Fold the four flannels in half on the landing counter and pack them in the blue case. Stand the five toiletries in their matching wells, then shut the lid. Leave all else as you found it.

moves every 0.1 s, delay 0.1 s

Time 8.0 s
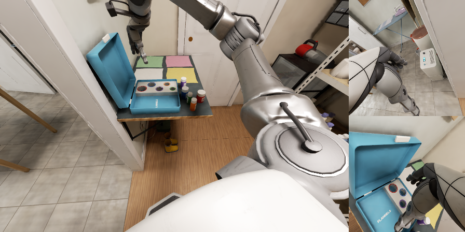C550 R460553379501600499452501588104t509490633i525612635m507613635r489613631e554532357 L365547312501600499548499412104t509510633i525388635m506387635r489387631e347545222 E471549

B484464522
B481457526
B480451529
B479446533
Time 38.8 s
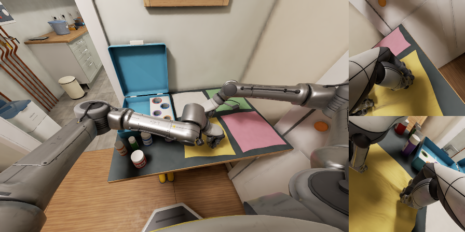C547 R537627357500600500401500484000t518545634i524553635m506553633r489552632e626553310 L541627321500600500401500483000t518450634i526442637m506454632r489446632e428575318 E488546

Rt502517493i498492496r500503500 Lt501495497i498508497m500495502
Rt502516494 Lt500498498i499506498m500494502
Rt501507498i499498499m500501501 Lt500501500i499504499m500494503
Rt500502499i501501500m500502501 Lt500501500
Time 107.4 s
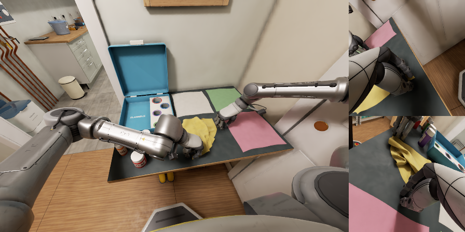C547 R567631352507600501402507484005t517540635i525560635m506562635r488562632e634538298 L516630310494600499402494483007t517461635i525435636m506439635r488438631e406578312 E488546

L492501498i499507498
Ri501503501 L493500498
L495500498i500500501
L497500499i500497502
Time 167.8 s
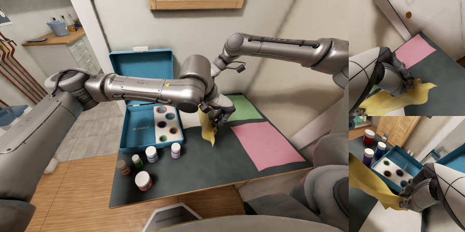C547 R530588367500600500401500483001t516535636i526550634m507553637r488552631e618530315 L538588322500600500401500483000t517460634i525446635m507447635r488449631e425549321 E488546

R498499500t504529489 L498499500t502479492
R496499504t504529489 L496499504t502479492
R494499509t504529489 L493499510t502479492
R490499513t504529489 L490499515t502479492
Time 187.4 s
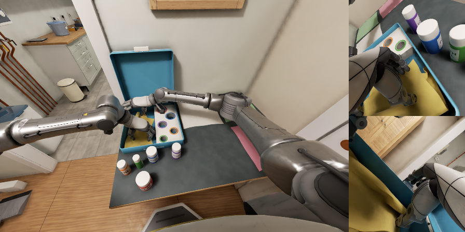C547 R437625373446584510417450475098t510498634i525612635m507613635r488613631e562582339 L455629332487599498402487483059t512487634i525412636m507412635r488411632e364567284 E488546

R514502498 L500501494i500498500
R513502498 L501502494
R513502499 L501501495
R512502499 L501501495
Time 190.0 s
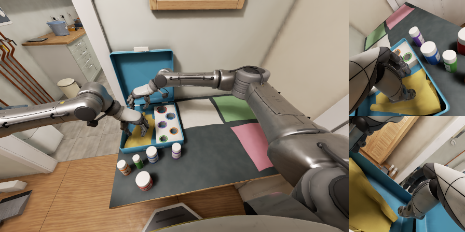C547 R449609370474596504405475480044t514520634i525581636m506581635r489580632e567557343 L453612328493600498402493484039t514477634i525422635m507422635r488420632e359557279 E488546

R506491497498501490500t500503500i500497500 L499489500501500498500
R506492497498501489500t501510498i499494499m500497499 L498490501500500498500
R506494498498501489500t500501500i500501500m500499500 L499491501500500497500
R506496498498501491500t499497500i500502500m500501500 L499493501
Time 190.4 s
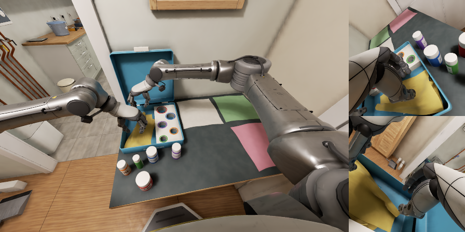C547 R451606369489599501402490482032t515528633i524575635m506577635r489579632e563548344 L452607329497600499401497484039t514477634i525422635m507422635r488420632e357555277 E488546

R506497498499501493500 L499495500500500499500
R505498498500500495500m500501500 L500496501500500499500
R503499498500500497500
hold
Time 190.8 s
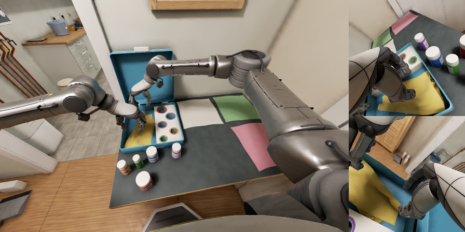C547 R454605369499600500401499483040t514523634i525578635m506579635r489579632e560544344 L452605329499600499401499484039t514477634i525422635m507422635r488420632e357554276 E488546

hold
R505498500 L503502498t500498500i500502500m500502500r500503500
R509497501 L505504497i500501500m499500500r500504500
R514497502e506498500 L508507496501499499500t501491498i499505499m500502499
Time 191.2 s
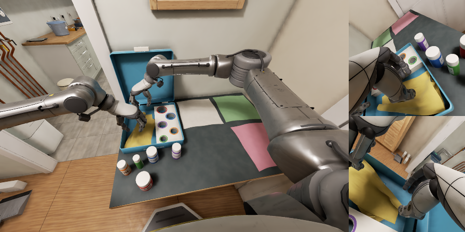C547 R455605369500600500401500484040t514523634i525578635m506579635r489579632e560544344 L452606329499600499401499484037t514476634i525423635m507423635r488422632e357555276 E488546

R518496504 L510510495t500498500i500502500m500502500
R520494505 L510512494t500495499i500503499
R521494505 L510515494t499503501i500499501m500499501
R521494504 L510517495500500499500t499500500i500500501m500500501
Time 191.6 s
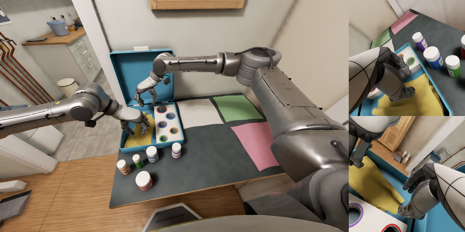C547 R462603371500600500401499484040t514523634i525578635m506579635r489579632e566542343 L456611327500600500401500483030t515471633i525426635m506424635r488424632e358558277 E488546

R519494504 L508517496t500503500i500499500m500501500
R517494504 L506517496501500499500
R516495504500500499500 L504518496t500501501
R515494503e507495498 L503519496
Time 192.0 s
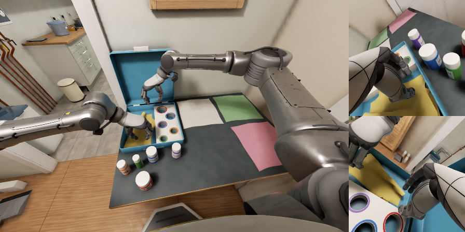C547 R470601374500600500401500484040t514523634i525578635m506579635r489579632e572542342 L459619326502600500401502483033t515474634i525425635m506425635r488424632e359564277 E488546

R514494503 L503519497
R511494502 L502518498
R509496501 L501516498
R507497501 L500512499
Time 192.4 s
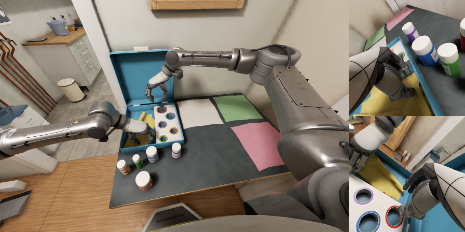C547 R475599375500600500401500484040t514523634i525578635m506579635r489579632e576540341 L459627325502600500401502483033t515474635i525425635m506425635r488424632e359571277 E488546

R504497500 L500508499
L501504499
R501499499
Lt500500499
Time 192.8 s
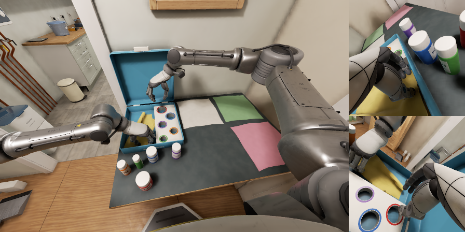C547 R477598376500600500401500484040t514523634i525578635m506579635r489579632e578540341 L459630325501600501401502483033t514474635i525425635m506425635r488424632e360573276 E488546

hold
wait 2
L501501499t500497500i500501500m500501500r500503500
Lt501491499i500504500m500502500r500505500
Lt501486497i499506499m500504499
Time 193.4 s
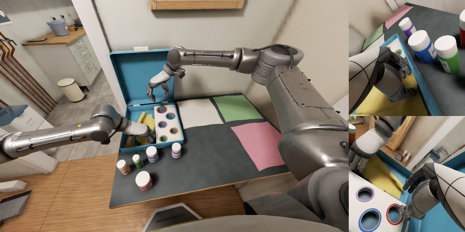C547 R477598376500600500401500484040t514523634i525578635m506579635r489579632e578540341 L459631325501600501401501483033t515474634i525425635m506425635r488425632e360573277 E488546

L501502498t501488498i499506499m500504499r500504500
Lt500496499i500503499r500503500
Lt499502501i501500500r500503500
L500501499t499504502
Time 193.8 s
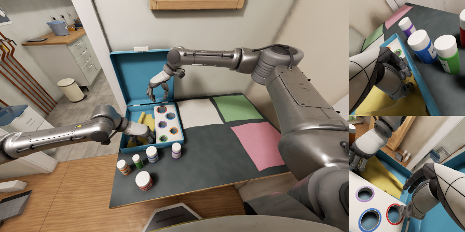C547 R477598376500600500401500484040t514523634i525578635m506579635r489579632e578540341 L459631325501600501401502483015t517462632i524431634m506429634r488430632e360574276 E488546

Lt499505502i500498501m500500501
L500502499r500502500
hold
Lm500501500
Lt499505501
hold
Lr500501500
Lt499505501
Lt499504501i500501500
Lt500497500i500504500m500502500
Lt500490497i499508498m500504498
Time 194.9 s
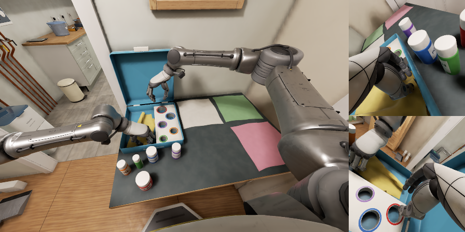C547 R477598376500600500401500484040t514523634i525578635m506579635r489579632e578540341 L459631325502600501401502483017t516464632i524430635m506430635r488435632e360574277 E488546

Lt501485495i499510497m500506498
Lt501487496i499508498r500501500
Lt500492498m500503500
Lt500492498m500503500r500502500
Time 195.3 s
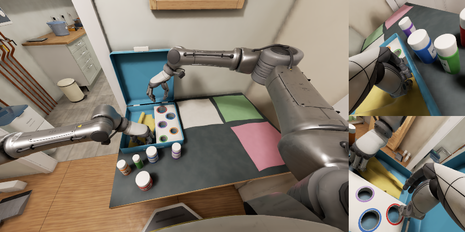C547 R477598376500600500401500484040t514523634i525578635m506579635r489579632e578540341 L459631325502600501401502483002t518454630i524437633m506435633r488435632e360574276 E488546

Lt500491497i500506498m500504499r500503500
Lt500490497i500507498m500504499
Lt500490496m500504499
Lt500490496i499508498m500504499r500502500
Lt500490496m500505499
Lt500489496
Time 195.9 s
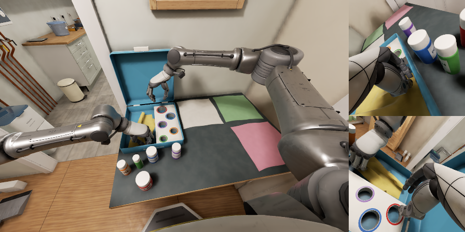C547 R477598376500600500401500484040t514523634i525578635m506579635r489579632e578540341 L459631325502600501401502483000t518454631i525438634m507437634r488439632e360574276 E488546

Lt500489495i499509497r500501499
L500499499t500488495m500505498r500502499
L500497499t500488495
L501495499t500488495r500501500
L500491499t500488495
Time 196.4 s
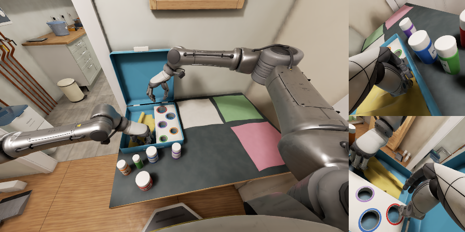C547 R477599376500600500401500484040t514523634i525578635m506579635r489579632e578540341 L459630325502600500401502483000t518454631i525438634m507439634r489441631e360573276 E488546

L499486500t500488495
L498482501t500488495
L497480501t500488495i498509497
L497481502t500488496
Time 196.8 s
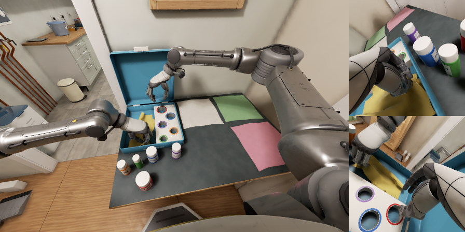C547 R477598375500600500401500484040t514523634i525578635m506579635r489579632e578540341 L458624326502600501401502483000t518454631i525438634m507439634r489441631e359570277 E488546

L498485502t500488496
L499492500t501487495r500501500
Lt501487495i499511496m499505498
Lt501487495
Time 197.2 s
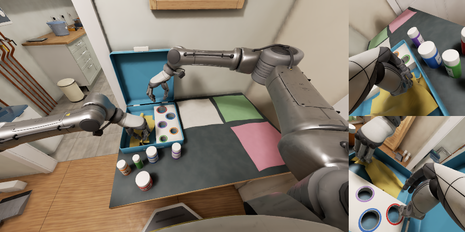C547 R477598376500600500401500484040t514523634i525578635m506579635r489579632e578540341 L458619326502600500401502483000t518454632i524437635m507439634r489442631e358566277 E488546

Lt501487495
Lt501487495
Lt501487495r500501500
L500498499t501487495
L500495499t501487494
L500491500t501487494
L499487500t501487494
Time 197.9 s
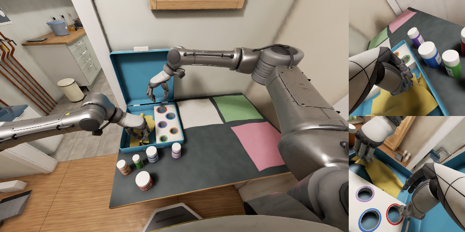C547 R477598375500600500401500484040t514523634i525578635m506579635r489579632e578540341 L457618326502600500401502483000t518453632i525437635m506439635r489443631e358565277 E488546

L499484499t501487495
L499481499t501487495
L499479500t501487495
L498479500t501487495
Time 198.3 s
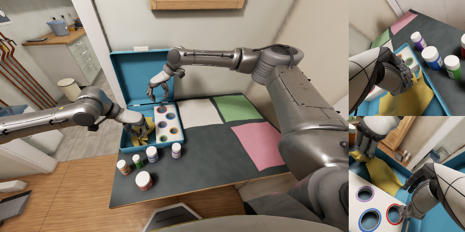C547 R477598375500600500401500484040t514523634i525578635m506579635r489579632e578540341 L457612327502600501401502483000t518454632i525438635m506439635r489443631e358561277 E488546

L498479500500500501500t501487494m500506498
L499478500t501487494
L499479499t501487495
L498479499t501486494
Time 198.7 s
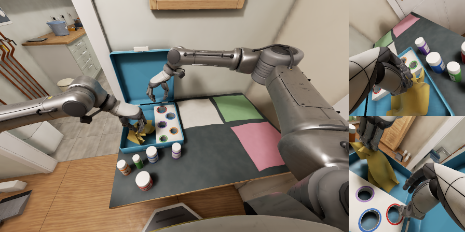C547 R477598376500600500401500484040t514523634i525578635m506579635r489579632e578540341 L456603327501600501401501483000t518454632i525438635m506439635r489443631e357555277 E488546

L498480500499500501500t501486494
L499481500t501486494
L500485500t501486494
L500489499t501486494
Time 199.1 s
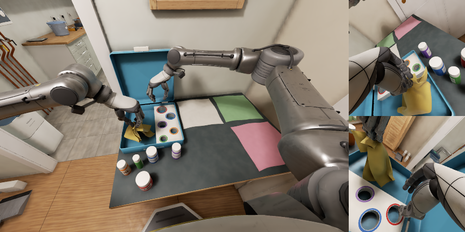C547 R477598376500600500401500484040t514523634i525578635m506579635r489579632e578540341 L455594327500600500401500483000t518454632i525438635m506439635r489443631e357550277 E488546

L500493499t501486494
L500496499t501486494
Lt501486494
Lt501486494
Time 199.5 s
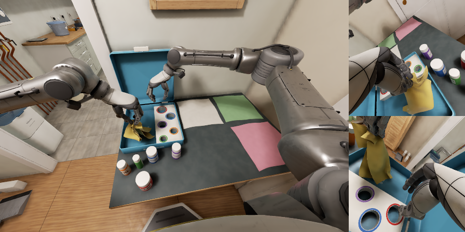C547 R477598375500600500401500484040t514523634i525578635m506579635r489579632e578540341 L454591327500600500401500483000t518454632i525438635m506439635r489443631e357548277 E488546

Lt501486494
Lt501486494
Lt501486494
Lt501486494
Lt501486494
Lt501486494
R503497500 L501496500t501486494
R507494501 L501491501501500499500t501486494
R513490502 L502484502501500497500t501486494e501493501
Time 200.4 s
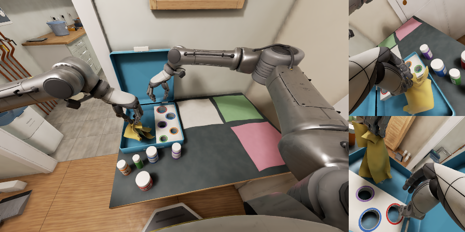C547 R478598376500600500401500484040t514523634i525578635m506579635r489579632e578540341 L454590328500600500401500483000t518454632i525438635m506439635r489443631e357548277 E488546

R518488502 L503479503501499496500t501486494
R522487503 L506476504501499495500t501486494
R525487504 L508476505501500495500t501486494
R527487505 L510479506501500496500t501486494
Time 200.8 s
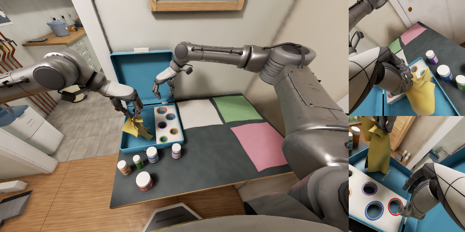C547 R486594378500600500401500484040t514523634i525578635m506579635r489579632e583539339 L456582330507600502402507483000t518454632i525438635m506439635r489443631e357546277 E488546

R529490504 L512484507500500497500t501486494
R530492504 L516487507500500498500t501486494
R530493504 L519488507t501486494
R531493504 L523489508501500499500t501486494
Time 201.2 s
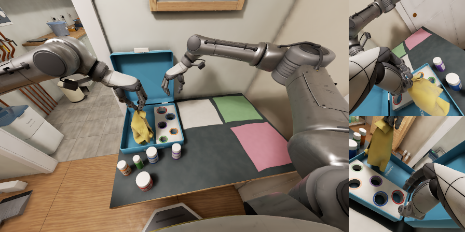C547 R498590380500600500401500484040t514523634i525578635m506579635r489579632e592538335 L462575333511599502402511483000t518454632i525438635m506440635r489443631e360544281 E488546

R532494504e515497491 L526490508t501486494
R532495504e514497491 L528491508500500499500t501486494e519496522
R531495505e513500492 L529492508t501486494e520495521
R530495505e512500493 L529493507501500498500t501486494e521498520
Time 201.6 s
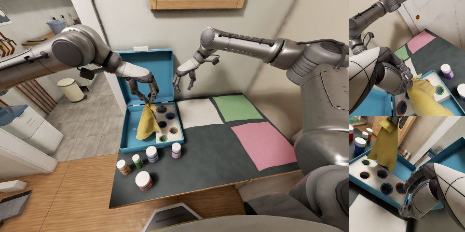C547 R512587382500600500401500484040t514523634i525578635m506579635r489579632e600535331 L474570337512599502402512483000t518454632i525438635m506440635r489443631e368542290 E488546

R529497504e511501493 L529495506t501486494e521500520
R528498503e510501494 L528497505t501486494e522500519
R526499503 L528499504t501486494e522499518
R527498503 L529499504t501486494
